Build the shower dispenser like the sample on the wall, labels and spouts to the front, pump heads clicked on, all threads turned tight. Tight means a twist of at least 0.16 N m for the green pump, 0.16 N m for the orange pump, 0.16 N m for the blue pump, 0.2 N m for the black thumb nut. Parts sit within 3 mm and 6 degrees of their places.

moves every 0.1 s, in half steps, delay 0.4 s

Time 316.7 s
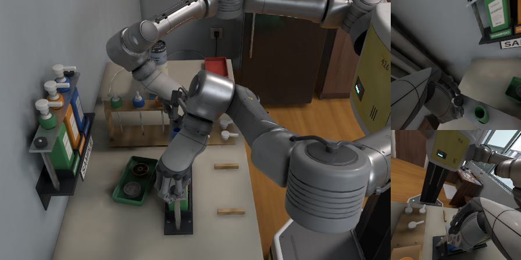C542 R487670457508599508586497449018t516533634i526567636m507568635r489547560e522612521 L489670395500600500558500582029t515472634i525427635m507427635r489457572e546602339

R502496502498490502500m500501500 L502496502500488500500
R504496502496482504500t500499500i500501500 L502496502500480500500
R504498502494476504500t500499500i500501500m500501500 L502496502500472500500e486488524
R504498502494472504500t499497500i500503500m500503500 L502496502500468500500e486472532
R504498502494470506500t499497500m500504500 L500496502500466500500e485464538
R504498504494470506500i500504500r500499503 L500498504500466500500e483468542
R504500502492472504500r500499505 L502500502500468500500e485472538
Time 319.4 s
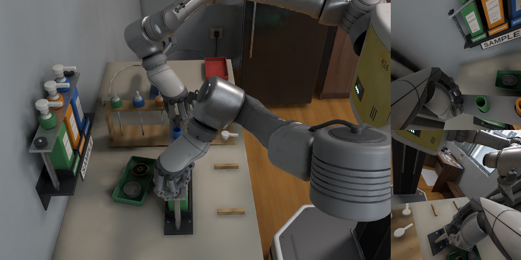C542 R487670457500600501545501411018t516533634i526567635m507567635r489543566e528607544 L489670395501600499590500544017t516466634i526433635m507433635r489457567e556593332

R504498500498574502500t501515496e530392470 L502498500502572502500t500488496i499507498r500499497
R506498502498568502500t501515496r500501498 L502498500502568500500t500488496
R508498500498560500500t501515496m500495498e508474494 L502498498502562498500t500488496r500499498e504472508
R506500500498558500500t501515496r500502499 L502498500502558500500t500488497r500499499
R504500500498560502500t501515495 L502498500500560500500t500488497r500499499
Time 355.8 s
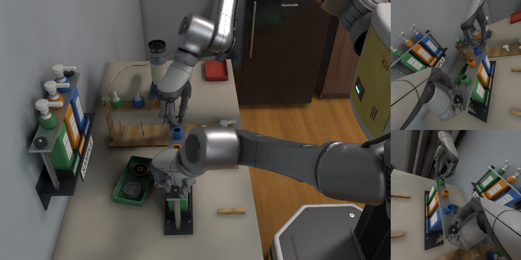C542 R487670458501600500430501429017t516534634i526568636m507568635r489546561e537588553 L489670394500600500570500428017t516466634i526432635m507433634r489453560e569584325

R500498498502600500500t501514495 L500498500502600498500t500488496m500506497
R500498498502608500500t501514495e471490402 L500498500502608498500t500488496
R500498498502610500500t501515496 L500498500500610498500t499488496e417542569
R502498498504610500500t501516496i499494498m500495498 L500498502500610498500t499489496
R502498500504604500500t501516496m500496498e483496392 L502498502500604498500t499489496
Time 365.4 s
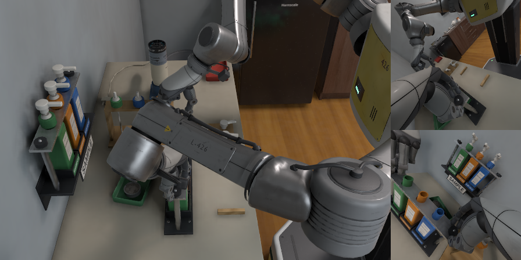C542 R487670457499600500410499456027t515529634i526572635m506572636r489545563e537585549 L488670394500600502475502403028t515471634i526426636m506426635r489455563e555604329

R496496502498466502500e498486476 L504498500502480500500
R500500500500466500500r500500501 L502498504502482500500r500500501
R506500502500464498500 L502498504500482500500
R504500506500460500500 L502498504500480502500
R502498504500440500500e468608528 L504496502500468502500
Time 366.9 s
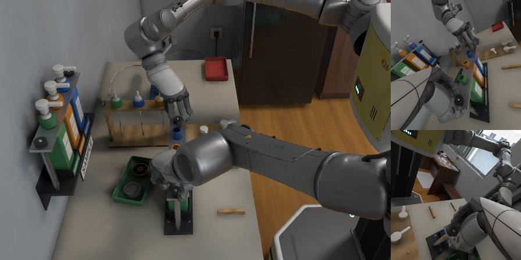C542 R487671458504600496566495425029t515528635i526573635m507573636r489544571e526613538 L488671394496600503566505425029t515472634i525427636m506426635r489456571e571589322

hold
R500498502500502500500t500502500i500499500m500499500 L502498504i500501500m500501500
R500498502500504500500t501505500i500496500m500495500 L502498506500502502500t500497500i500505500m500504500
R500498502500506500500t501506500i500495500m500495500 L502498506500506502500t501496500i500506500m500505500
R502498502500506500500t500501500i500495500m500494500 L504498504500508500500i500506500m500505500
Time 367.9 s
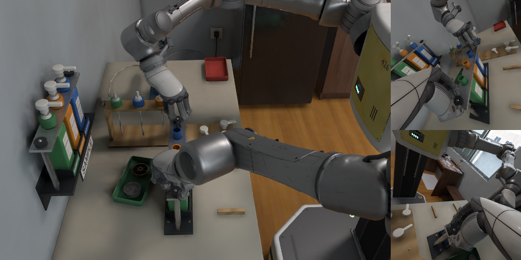C542 R487671458504600497562495422022t515530635i526568636m507569636r489544571e526613539 L489671394496600504562506421020t515469634i526432636m506432636r489456571e570589322

R504498502498580500500t504536484i497481493m499483492r500500497 L502496504502582498500t503467485i496519492m499515493r500500497
R502498502500582502500t504535484r500500497 L502496504502584498500t503467485r500500497
R502498500500582502500t503535484m500484493r500500497e532402502 L502496504500582498500t503467485r500500497
R502498500498570502500t503533486i496484494m501486494r500501497 L500496504500572500500t503467485i497520492r500499497
R502498500496556502500t502530487i496485495m501488495r500501497e525396452 L500496504500556500500t503467485r500499497e449518547
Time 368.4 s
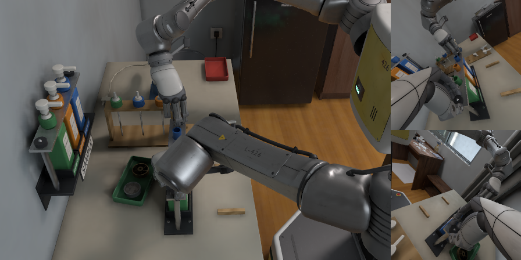C542 R487671458502600496520496402015t516536634i526567635m506566634r489544568e532602552 L488671394498600505520505402015t516465633i526434635m507434634r489456568e563601323

R504496500498534500500t502527489i496488495m500489495r500501497 L502496504498534500500t503468486i498519493m501513494r500499497
Rt501524491i497489496m500491496 L502496504498516500500t502469486
Rt501521492i497490496m500492496r500501498e498496490 Lt502470486r500499498
Rt501520493m500492497r500502499 Lt502471487i497518493m501512494
Rt500520493i497489496 Lt501472488m501511495r500499499
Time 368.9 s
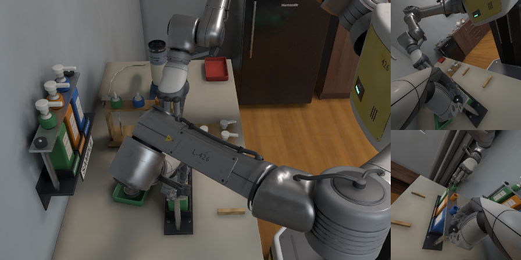C542 R487671458498600496461496408015t516535634i527567635m507566635r489545563e540578547 L488671394501600506462506408015t516465633i525433635m505435634r489455563e551608332

Rt501519494i498490497 L502496504498500500500t501477491i497513495m501509496
R500498502500496500500t500507498i499496499m500497499r500499500 L504496504498494500500t500491498i499505499m500504499
R502498502500486500500t500501500i500501500m500501500e488528510 L504494504500484500500t500500499i500499500m499500500r500501500
R502498502500464500500t500500499 L504494502500464500500t500500499m500499500
R502496500500444500500i500501500m500502500 L502494502500444500500i500499500
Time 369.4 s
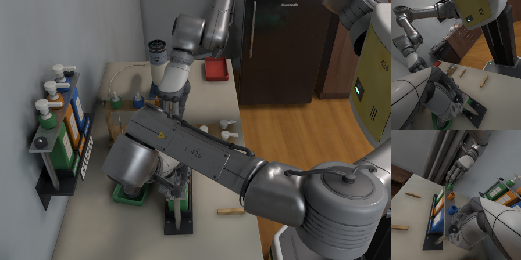C542 R487671458498600496459496409016t516534634i526568635m507566635r489547560e540577546 L488671394502600506459506409015t516465633i526434635m505434634r489454560e550608333

R502496502500424500500t500500499i500501500e462630519 L502496502498424500500t500499500i500499500m500499500e553470459
R502496502498410498500t500499500i500503500m500503500 L504496500498412500500t500501500i500497500m500498500
R504498500498408498500t499495500i500505500m500505500r500499503e457594453 L506498498500410502500t499503500i499495500m500495500r500501503
R502498500498416498500i500504500m500505500r500499506 L504498500500416502500t499504501m501496500r500501506
R502500500500426498500i499501500m500503500r500498507 L504498502502426502500m501497501r500502507e532446496
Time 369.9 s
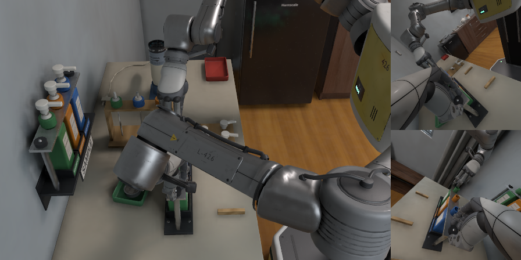C542 R487671458499600496487496401021t516532634i526570635m507568635r489546560e535595553 L488671394501600505488505401019t516468633i527432635m505433635r489455560e559604326

R502504502500442498500t500500501r500499506 L504498502502442502500t500501501m501498501r500501506
R502502502502462500500r500499505 L506498504502464502500r500500505
R502502502502482500500 L506498504500482502500m501499500
hold
hold
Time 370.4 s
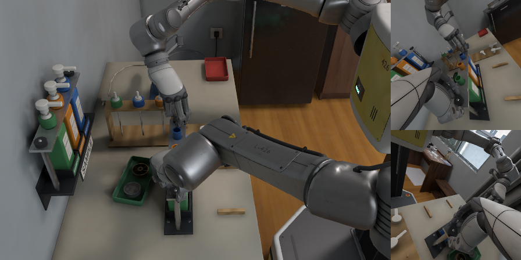C542 R487670458503600495557495418030t515527634i526574635m507574635r489544567e526611540 L488671394498600504557505418029t515473634i526427635m506428635r489457567e570591321

hold
R502498502500502500500t501504500i500498500m500497500 L502498504500502502500t501496500i500503500m500503500
R502498504500504500500t501506500i500496500m500495500 L502498504500504502500t501495500i500505500m500505500
R502498504500506500500t500501499i500496500m500495500 L502498504500506500500t501495500i500505500m500505500
R504498502500506500500t500500499i500496500m500495500e502492500 L502498504500508500500t501495500i500505500m500505500
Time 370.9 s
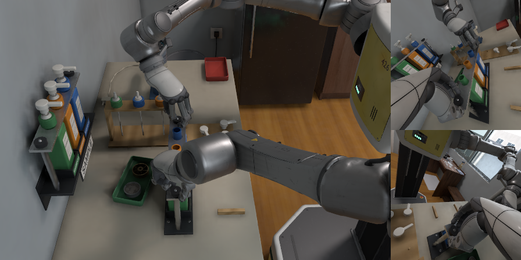C542 R487671458503600496566495425029t515528635i525573635m507574635r489543571e525612538 L489671394496600504566505425029t515472634i526427635m507426635r489456571e571590321

R504498502500510500500i500496500m500501500e502494504 L502498502500512500500t501493498i499503499m500503499
R502496502500520500500t500501500i500501500m500499500e506496516 L502500500500520500500t502478493i498509497m499509496r500500498
R502498504500542500500t501510498i499497499m500495498r500500499 L500500500498542500500t504466485i497516494m499515492r500500497e476538502
R502498504500564500500t502523493i498490497m499488495r500500497 L500498502498564500500t504465484i497518493m499516492r500500497
R502498504500578502500t504534486i498483494m499483492e531454560 L500498504500578500500t504465483i497520492m500517492r500500497
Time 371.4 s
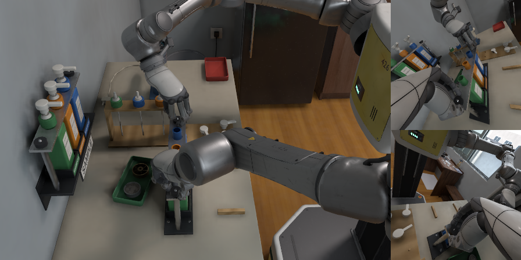C542 R487671457503600496562495422022t515530634i525568635m507569636r489543571e526611539 L489671394496600504561506421019t516467635i526432636m507432636r489456571e571590321

R504498502498582502500t504534484i498482493m499483492r500500497 L500496506502582498500t503466484r500500497
R506498502498582502500t504535484i497481493m499483493r500500497e536418531 L500496506502584498500t503466484r500500497
R506498502498580502500t504535484r500500497 L500496506500582500500t503467485r500499497
R506498500498570502500t504535484r500501497e530382466 L502496506500572500500t503468486i498519493m500515493r500499497
R510498498498556500500t503532486m501492496r500501497 L506496504500558498500t502471488i498518494m500511495r500499497
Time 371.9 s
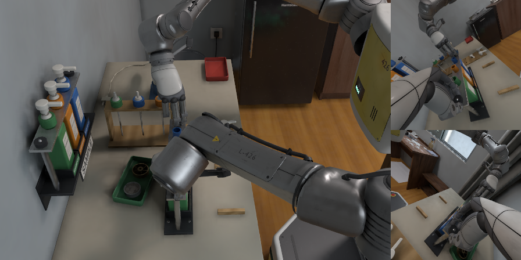C542 R486671458501600496512496401015t516535633i527567635m507566634r489543568e532602552 L488671394499600505513505401015t516464633i525432635m506434634r489456566e563601323

R510496500498534500500t503529488i496484494m501495497r500501497 L510496502500536498500t501474490i498515495m500506497
Rt502526490i496486495m501495498r500501497e509458462 Lt501477492i498513496m500503499r500499498
R508496500500504502500t502523491i496487495e500486480 Lt500480493i498512496m501501499
Rt501522492m500494497r500501499 Lt500482494m501501499r500499499
Rt501521492i496485495r500502499 Lt500483494m501500499
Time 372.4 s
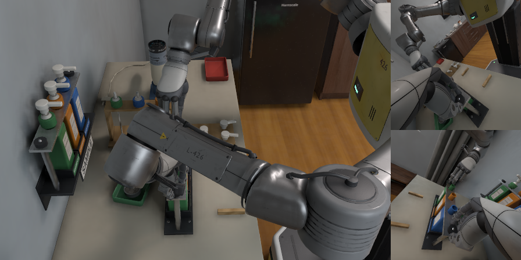C542 R486671458499600495460495408014t516535633i527568635m506563634r489544563e540575545 L487671394502600506460506409013t516464634i526431636m506439633r489455562e550609332

Rt501518494i497487496m500494498 Lt499486496i498511497
R504496498502496502500t500508498i498495499m500497500r500499500 L510496500498496500500t500494499i499504499m500501500
R504496498500486500500t500499500i500501500m501500500e484544524 L508496500498486500500t500499500i500499500m499502500
R504498498500468500500m500501500 L508496500500468500500t500499499m499501499e516488484
R504496498500448500500i500501500 L506496498500448500500t500499499i501498500m500500499e534480470
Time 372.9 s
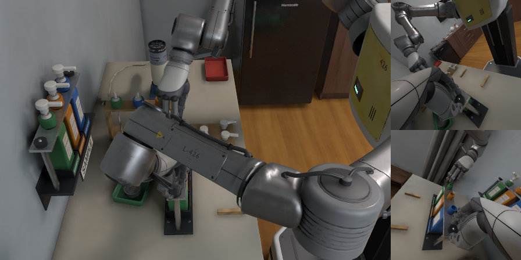C542 R487671458498600495459495409015t516536633i527568635m506565634r489547560e541572543 L488671395502600506459506409015t516466634i525432635m507436634r489454560e550609333

R504496502500428500500t500501499i500501500m500501500 L506496500500428500500i500498500
R504496502500412498500t500500499i500503500m500503500e456624493 L506498498500412500500t500499499i500497500m500500499
R506496500500408498500t499496500i500505500m501506500r500500502 L506498498500408500500t500502499i500495500m500495499r500501502
R504496498498412498500i499504500m501506500r500499506 L504498498500412502500t499503500i500497500m501493500r500501506e548444481
R500500500500422500500i499501500m501505500r500498507 L504498502500422502500i500499500m501492501r500501506
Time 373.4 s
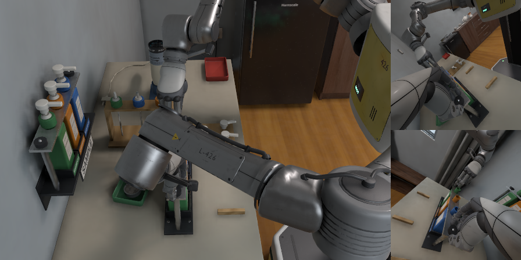C542 R486670458499600496492496400019t516532633i527570636m506566635r489545560e535594553 L488670395500600505492505400021t515469634i526430635m506434634r489454560e558604326

R498504502500440500500t500498501i499499500m500502500r500499506 L504498504502440502500m501497501r500501506
R500504502502460500500r500500505 L506500506502460502500r500501505
L504498504502480502500r500501504
hold
Rr500500501
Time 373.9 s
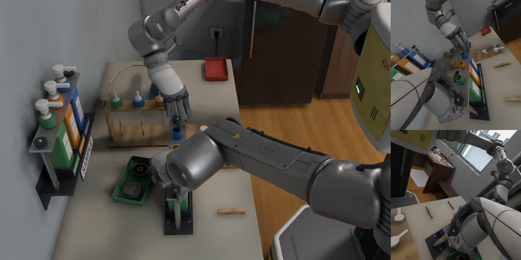C542 R487670458503600495559494420029t515528634i526574636m507574635r489543568e527611541 L488671394497600504559504419030t515472634i526426635m507426635r489455567e570592321

R502498502500500500500
hold
hold
R500500502t501503500i500496500m500498500 L504500502t500498500i500503500m500502500
Rt501505500i500494500m500496500e498496490 Lt501496500i500505500m500504500
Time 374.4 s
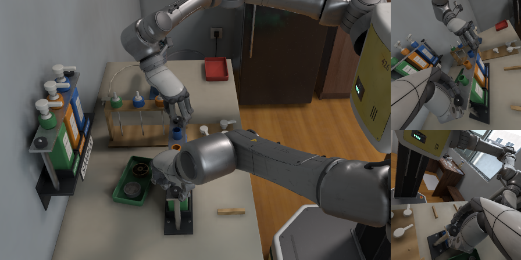C542 R487671458504600496566495425030t515528634i526573636m507574635r489544571e526612538 L489671394496600504566506425029t515472634i526426635m507426635r489456571e571591321

R502500502500504502500t501505500i500494500 L504498504500504500500t501496500i500505500e492496508
R502498500500508502500t500499500i500495500m500496501 L504496504500508500500t501496500i500505500m500504500
R502498502500512500500t500499500i499499500m500496501 L502496502498512500500t501496500i500504500m500504500
R502498502500520500500m500495500 L500500500498520500500t500501500m500504501
R502498502500542500500t502516496i498491497m500495497r500500499 L500500500498540500500t500493498i499504499m500503499e476538502
R502498504500564502500t503530490i498484495m499489494r500500497 L500500500498562498500t502478493i498511496m499509496r500500498
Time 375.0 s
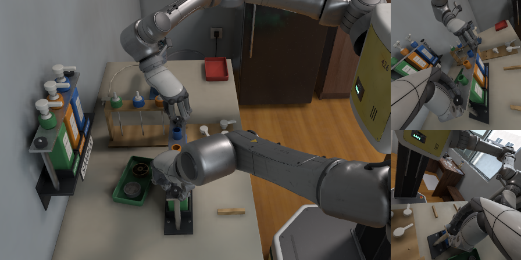C542 R487671458503600496564495424023t515530635i526568636m507570635r489544571e526611538 L489671394496600504564506423022t515469634i526431635m507430635r489456571e571590321

R502498504500576502500t505538483i497479492m499483491e531460562 L502500502500578498500t504465485i497518493m499514492r500500497
R504498504498580502500t504535484r500500497e533440550 L502498502502582498500t504464484i497521491m499515492r500500497
R502498502498582502500t504535484i495479491r500500497 L502498502502582500500t504464484i496523491m500515493r500500497
R500498500498582502500t503533486i495481493m499484493r500500497e534392496 L502496504500582500500t504466484r500500497
R500498500498572502500t503530488i495483494m499486494r500500497 L504496504500572498500t503466485m500514494r500500497
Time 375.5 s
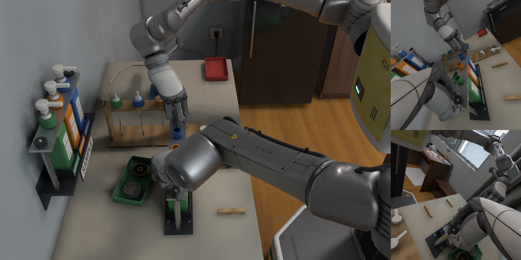C542 R487671458502600497534496406015t516535634i527566636m506567634r489544569e530605549 L488671394498600504534504406016t516466634i526432636m506434634r489456570e565599322

R500498500498558502500t502526490i495486495m500490496r500501497 L506498504500558498500t503469487i498520493m500510495r500499497
R500498502500536502500t502520493i495489496m500493497r500501497 L510496502498536498500t502474490i499517494m501505497r500499497
Rt501515495i497493497m500495498r500501497 Lt501479492i499515495m501501498r500499497
R496498504500504502500t501512497i498494498m500495499 Lt501483494i498513496
Rt501514496m500494498r500501498 Lt501486496i498511497m501500499r500499498
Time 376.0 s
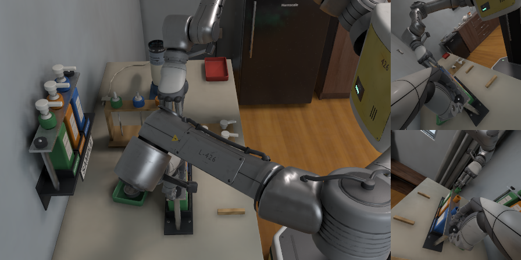C542 R487671457499600495465495407015t516534634i527563635m506567635r489544564e539578546 L487671394501600506465506407013t516465633i525432636m505439634r489456564e552608331

Rt501515495i498492497m500493497 Lt501487496
R498498504502496502500t500507499i499497499m500497499r500501500 Lt501486496r500499499
R498498504502486502500t500499500i500500499m499500500r500499501 Lt501485495i498512496
R498498504502466502500i500501500m500501500 L512498500t501482494i498513496m501502499
R498498504500446502500m500502500 Lt502481493i498514495m501502498
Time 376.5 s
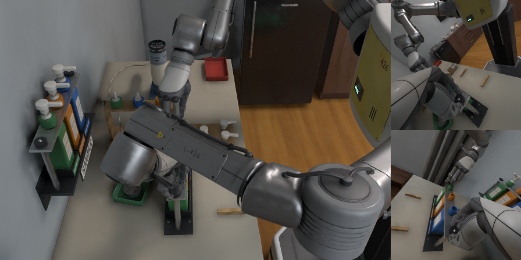C542 R487671457499600495459495409017t516533634i526564636m507568635r489545561e541571542 L487671395502600505459506409013t516465634i526431636m505439633r489454561e550609333

R502496504500424500500t500501499i499500500e460638529 Lt502479493i498515495m501503498
R504496502500408498500t500499500i499501500m500503500 Lt502478492i498516495m501504498
R506496500500400498500t499495500i499504499m500505500r500500502e453604451 Lt502477492
R506496500498402498500t499496500i499505499m500504500r500499506 Lt502477492
R506496500498418498500t500498500i499504499m500502500r500499506 Lt502479493
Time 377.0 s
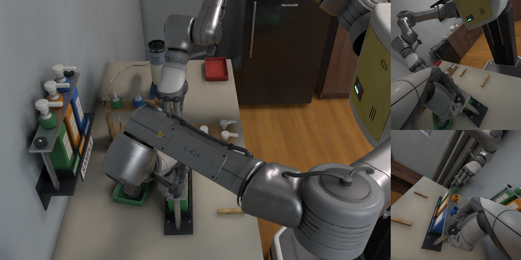C542 R486671458499600496486496401021t515531634i527568636m507569635r489545561e535594553 L487671395502600505459505409013t516465633i525431636m506439633r489454560e550609333

R506500500500442498500i500502500r500499506e473534432 Lt502481494i498514496m500503498
R506500500500468498500i500499500r500500504 Lt502482494i498513496m500502498
R506498500500486500500r500500503 Lt501484495m501501499
R506498502 Lt501485496i498512497
Lt501486496m501500500
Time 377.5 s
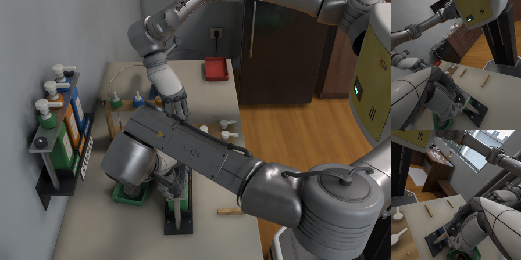C542 R486671458502600496559495419030t515528634i525575635m507574635r489544567e526611540 L487671395502600505459505409013t516465634i526432636m506440633r489454560e550609333

Rt500501500m500499500 Lt501486496i499511497
R508496500t501504500i500496500m500496500 Lt501488497i499510497m501499500
R510494500502502498500t501504500m500495500 Lt501491497i499509497m501498500
R508494500502504498500t501504500i500495500m500495500 Lt501492498i499508497m501497500
R506494500500506500500t500499500i500495500m500495500 Lt501493499i499508498m501496501
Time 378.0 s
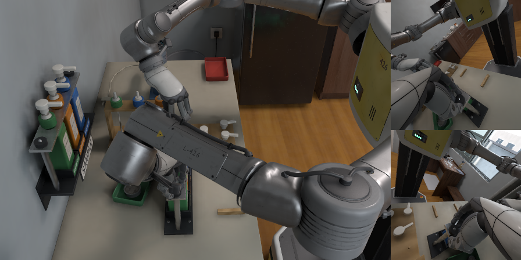C542 R486671458503600496566495425029t515528634i525573635m507574635r489543571e526611538 L487671395502600505459505409013t516465634i526432637m506440633r489454560e550608333

R504496500500512502500t500503499i500499499m500499499 Lt501490497i498509497m501498500r500500501
R504496502500518500500t501508498i499498499m500498498r500500499 Lt502484495i498512497m501502499
R504498502500538500500t501511497i499498499m500497498r500500497e512488530 Lt502482494i499509497m500506497
R504498502500562500500t501511497i500497499m500496499 Lt503480494i499510497m500507497
R506496502500578502500t501511497i500496499r500500497e531456560 Lt503481494r500500499
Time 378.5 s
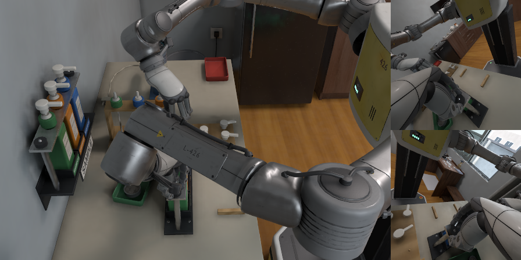C542 R487671457504600497564495423021t515530634i526567635m507568636r489543571e526611539 L488671395502600505459506409016t516467634i526432636m506436634r489454560e550608332

R506496502498582502500t501511497i500496499m499494498r500500497 Lt503480494m499507497
R504498500498582502500t500511497i499496499m499492497r500501497e534424530 Lt503480494
R502498500498582502500t500512497i499496499m499491497
R502496500498572502500t501513497e532382468
R504498500498556502500t501515496i498493498 L506500498500500500500
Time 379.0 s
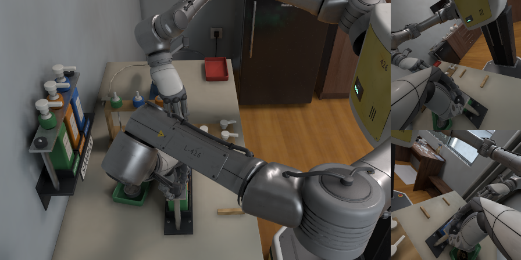C542 R487671458502600496521496402018t516533633i526566634m507569635r489544567e532601552 L488671395502600505458506409016t516467634i526433636m507436634r489454561e550609333

R506496500500534502500t501517495i498492497m500492497
R506496500500516500500t501518495m500491497 Lt504482494i498509497m500506497
Rt501518494i499491497m500490495
Rt501520494m499489496r500501499
R504498502500500502500t501518495m499490496
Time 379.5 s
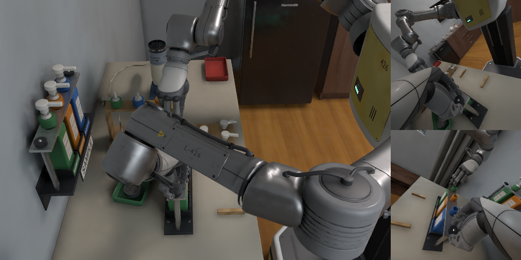C542 R487671458499600495462495408017t516533634i526566635m506568635r489544565e541573543 L488671395502600506458506409015t516467634i526433636m506436634r489454560e550609333

Rt500508498i499496499m500495498r500500499 Lt502492498i499504499m500503499
Rt500499500i499500500m501500500r500499501e492516510 Lt500500501i500499500m500499500
Ri499501500 Lt500501500
R504498502t500499500m500501500 Li500499500m500499500
Ri500501500 Lt500500499i500499500m500499500
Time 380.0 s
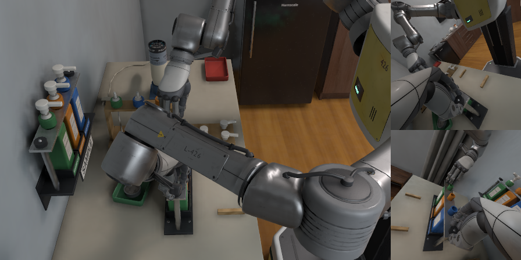C542 R487671458499600495459495409017t516534634i526566635m506568635r489545564e541571541 L488671395502600506458506409016t516467634i526433636m506436634r489454560e550609333

Rt500498499i500501499m500502499 Lt500501500i500498500m500498500
Rt499494499i500506499m500506499r500500501 L502498500t499504500i500494500m500494500r500501502
Rt499491500i500510500m500509500r500499503 Lm501493501r500501505
Ri500509501r500499504 Lt500502500i500497500r500501506
Rr500500504 Lr500501506
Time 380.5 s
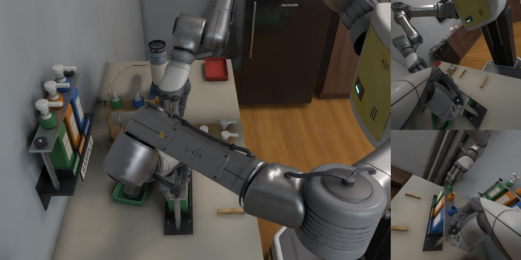C542 R487670458498600495459495409023t515531634i526569634m507571635r489544565e541572543 L488671394502600505458506409022t515470634i526430636m506433634r489454560e550609333

Ri500502501r500500503 Li500501499r500501505
Rt500499500 Lr500501504
R506494500r500500501 L504482502r500501503
R506488500e498514514 L504460502
R504478500e500516520 L504448494500494500500
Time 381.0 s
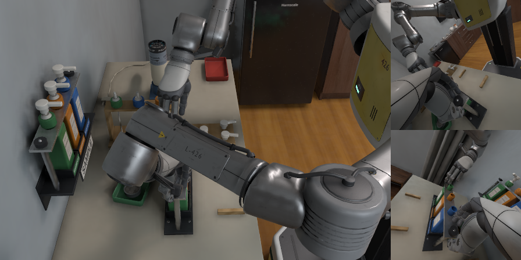C542 R487670458498600495459495409040t514523634i526579635m507579635r489544570e541572543 L488671394502600505458506409030t515473634i526426636m507426635r489456568e550609333

R504470502 L506450484502486498500
R502468502 L508460472506476498500e528480476
R500470504500498500500 L510468464510468496500
R490474510500496500500 L511474462512462496500
R480478518502492500500 L511476462512460498500
